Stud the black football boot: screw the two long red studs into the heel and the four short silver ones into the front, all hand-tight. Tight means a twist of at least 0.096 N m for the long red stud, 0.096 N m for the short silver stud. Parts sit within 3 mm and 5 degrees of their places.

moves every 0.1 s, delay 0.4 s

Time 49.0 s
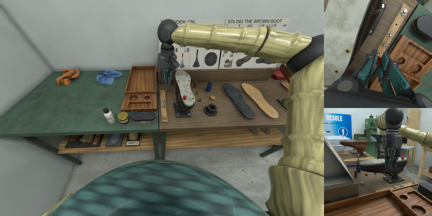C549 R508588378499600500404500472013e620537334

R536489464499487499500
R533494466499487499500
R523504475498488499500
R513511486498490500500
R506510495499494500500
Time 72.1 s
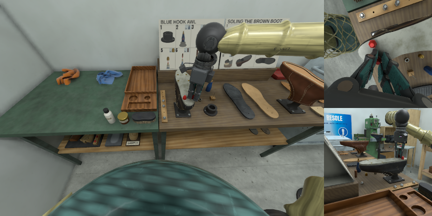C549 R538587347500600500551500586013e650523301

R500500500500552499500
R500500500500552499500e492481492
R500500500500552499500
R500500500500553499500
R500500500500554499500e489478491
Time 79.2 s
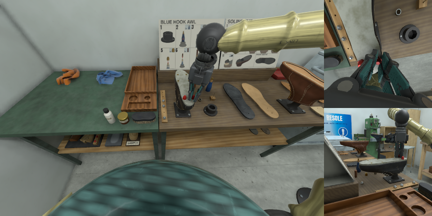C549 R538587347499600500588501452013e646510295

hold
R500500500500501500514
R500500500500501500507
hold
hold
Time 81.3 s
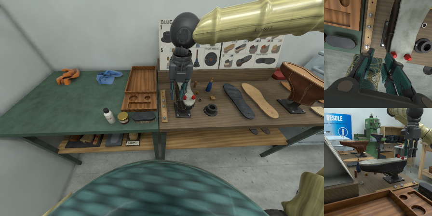C549 R514581342501600500600499501029e631505308

R499544499500464501500
R500534500500467501500e503532515
R500524500500471501500
R500513500500483500500
R500504499500495500500
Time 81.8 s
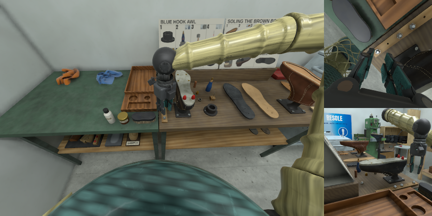C549 R503603339501600500574499567029e620518325

hold
hold
R500506500500500500500
R499512500
R500514500
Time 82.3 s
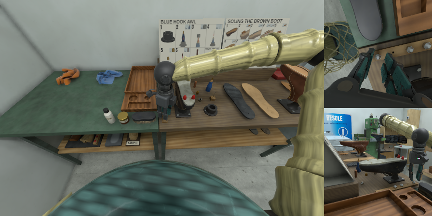C549 R503612339500600500547500588029e621528330

R500512500
R500507500
R500504500
hold
hold
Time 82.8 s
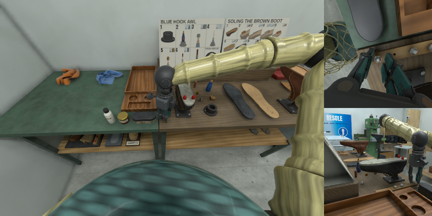C549 R503617339500600500547500588029e620530331

R500499500500500500471
hold
hold
hold
hold
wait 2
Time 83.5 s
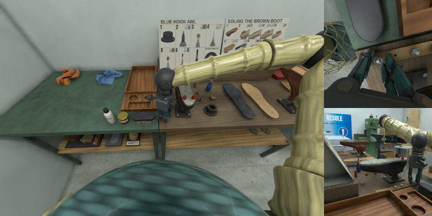C549 R504619340500600500547500588029e620531332

hold
R499490500500494500500
R499478500500486500500
R500465500500474500500e505494494
R500457501500462500500e507496494
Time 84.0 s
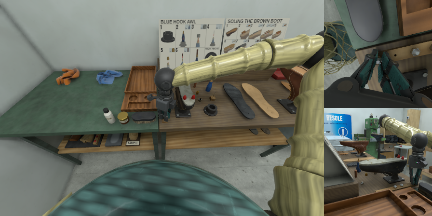C549 R504619340500600500547500588013e620531332

R502455506499457500500e507497494
R505456511499456499500e507499495
R509464520500456500500e509507497
R513474528500456500500e510512499
R516481533500457499500e508515501
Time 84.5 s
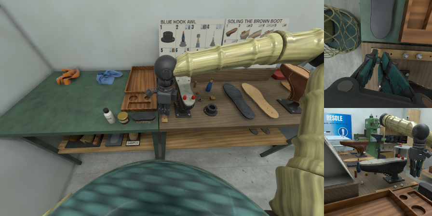C549 R503604340500600501510499599013e623529329

R516486535500458499500
R516490535500458500500
R517492536500459500500
R517492536501459500500
R516491536501459500500e502515504
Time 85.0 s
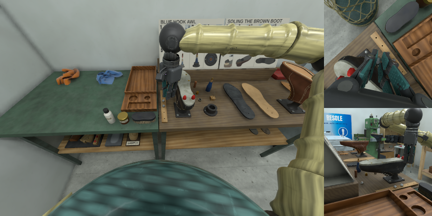C549 R509586352500600500433500575013e628533328

R516492535501459499500e500515505
R515494533501459499500e499507503
R513497527500459500500e500494498
R509498520501463500500
R505499511501479500500
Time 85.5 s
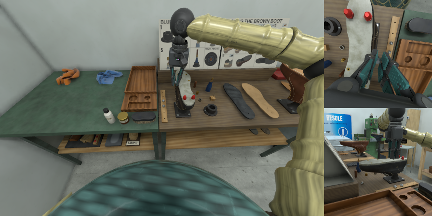C549 R519581371499600499400499505013e631542329

hold
R500500500500499500500
hold
hold
R498507499
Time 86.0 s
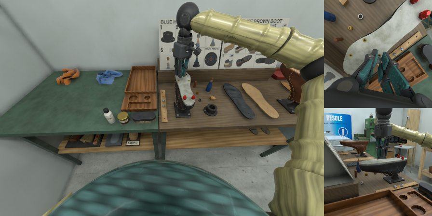C549 R525579384500600500418500443013e630543329

R496514498
R497514498
R498510498
R499506499
R499505500
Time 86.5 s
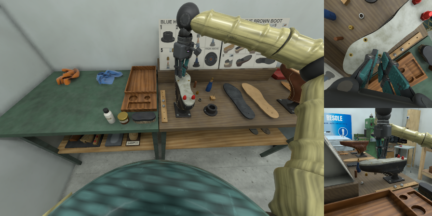C549 R525580384500600500418499442013e631543330

R500504500
R500502500500503499500
R500501500500522499500
R500501500500542500500
R500501500501551500500e500489496
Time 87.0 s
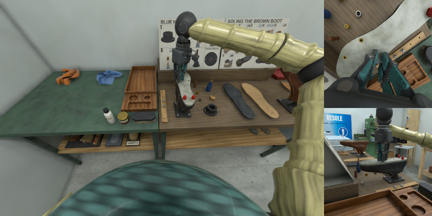C549 R524586383500600500418500442013e631546330

R500501500500552499500
R500501500500552500500
R500501500500552500500e499488496
R500501500500552499500
R500500500500553499500
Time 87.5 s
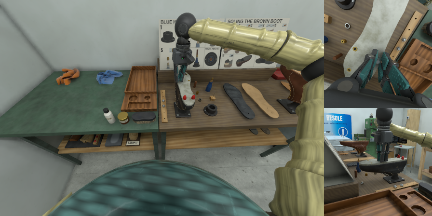C549 R524586383500600500400500491013e631542329

R500500500500553499500e498487496
R500500500500552499500
R500500500500552500500
R500500500500552499500
R500500500500552499500e496485496
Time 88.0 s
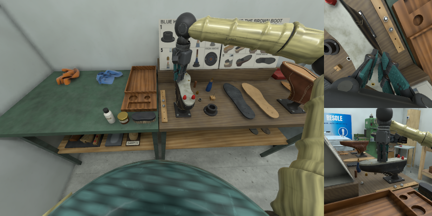C549 R524586383500600500439500579013e630534326

R500500500500552500500
R500500500500552500500
R500500500500552499500
R500500500500552499500e494483494
R500500500500552499500
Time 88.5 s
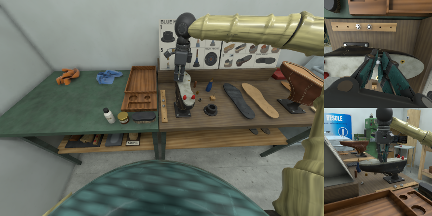C549 R524586383500600500533500594013e629526324

R500500500500552499500
R500500500500552499500
R500500500500552499500e492481493
R500500500500552499500
R500500500500553499500
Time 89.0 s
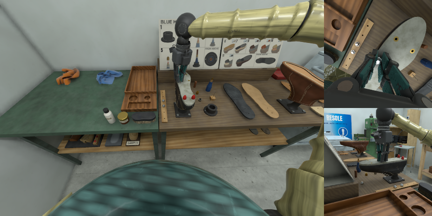C549 R523586383499600500597500523013e626517320

R500500500500553499500
R500500500500553499500
R500500500500544499500e488483493
R501500500499532499500
R501500500499518500500
